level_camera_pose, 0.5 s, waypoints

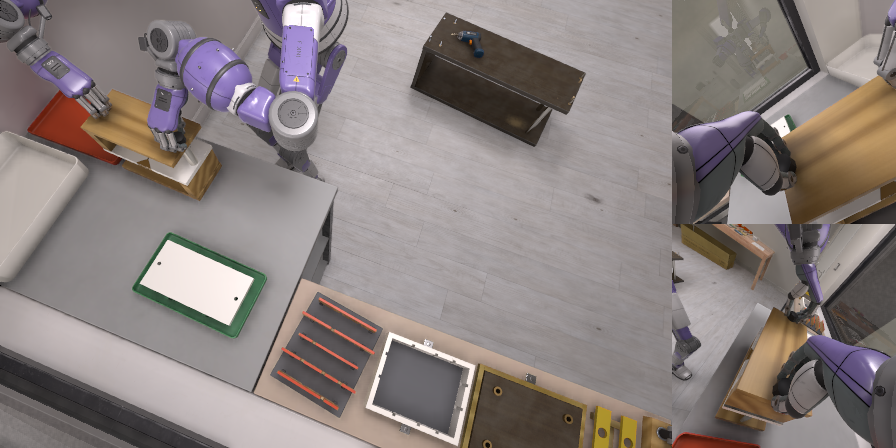R -563 732 586, 0 100 0, 83 0 -56, 23, tips 16 28 124, 22 66 125, 4 67 125, -13 63 122. L -359 732 494, 0 100 0, 37 1 93, 23, tips 15 -28 124, 21 -66 125, 4 -67 125, -13 -62 121. Base. Camera 1721, 3 94 35, 100 -3 0
R359683397500600500583500444023t500500500i500500500m500500500r500500500 L410683374500600500537501593023t500500500i500500500m500500500r500500500 B500500500

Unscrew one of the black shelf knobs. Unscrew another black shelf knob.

R360683396500600501558501419031t500493500i500506500m500506500r500508500 L410683374500600500567500574032t499507500i500493500m500494500r500492500
